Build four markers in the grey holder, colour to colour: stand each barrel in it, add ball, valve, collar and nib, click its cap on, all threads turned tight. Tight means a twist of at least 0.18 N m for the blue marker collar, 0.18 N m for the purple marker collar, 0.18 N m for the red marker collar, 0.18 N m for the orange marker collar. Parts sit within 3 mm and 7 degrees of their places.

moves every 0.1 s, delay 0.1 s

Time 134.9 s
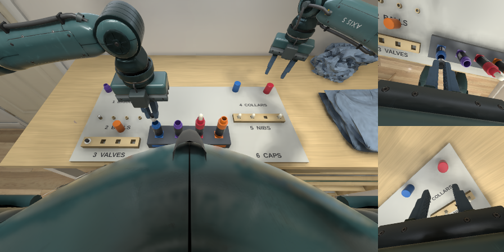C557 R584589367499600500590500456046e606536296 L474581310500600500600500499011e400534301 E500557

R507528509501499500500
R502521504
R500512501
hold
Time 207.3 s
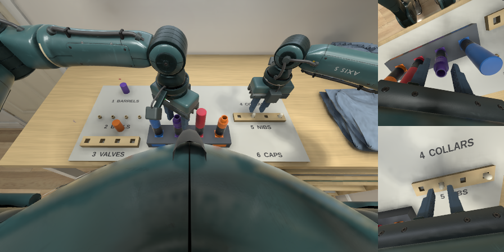C557 R561601333500600501600500499026e618539284 L491589310500600500410500543044e416534310 E500557

L500500500499445500500
L500500500499445500500
L500500500499446500500
L500500500500446500500
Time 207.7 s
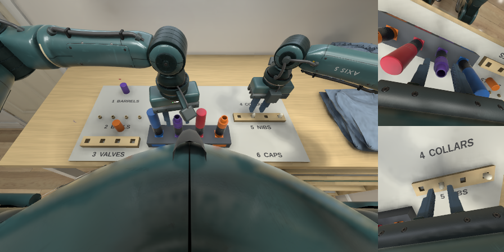C557 R561602333500600501600500499026e618540284 L491589310500600500406500465044e416534310 E500557

L500500500500446500500
L500500500500446499500e500497500
L500500500499445499500
L500500500499445500500
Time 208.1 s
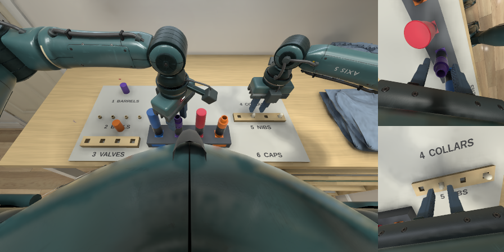C557 R561601333500600501600500499026e618540284 L491589310500600500460500408044e416533309 E500557

L500500500499446500500
L500500500500446500500
L500500500500446500500
L500500500500446499500e501498500
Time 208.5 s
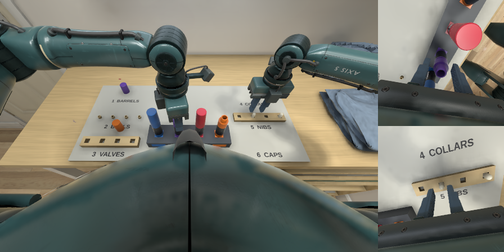C557 R561601333500600501600500499026e618539284 L491589310500600500539500408044e416534310 E500557

L500500500499445499500
L500500500499445499500
L500500500499446500500
L500500500500446500500
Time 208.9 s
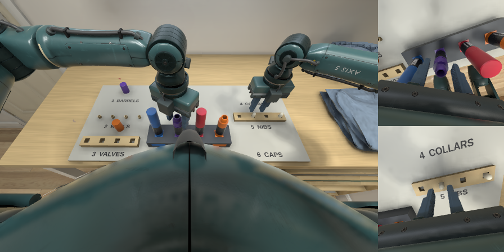C557 R561601333500600501600500499026e618539284 L491589310500600500593500464044e416534309 E500557

L500500500500446500500e499499500
L500500500499446500500
L500500500499445499500
L500500499500445499500
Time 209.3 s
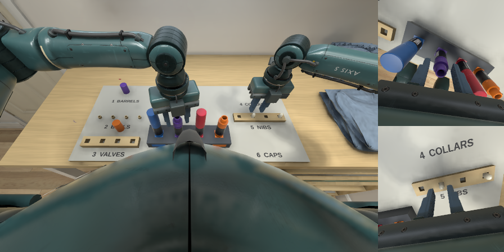C557 R561602333500600501600500499026e618540284 L491589310500600500591500542044e416535310 E500557

L500500500500446500500e499499500
L500500500499449500460
L500500500500466500460
L500500500500484500460
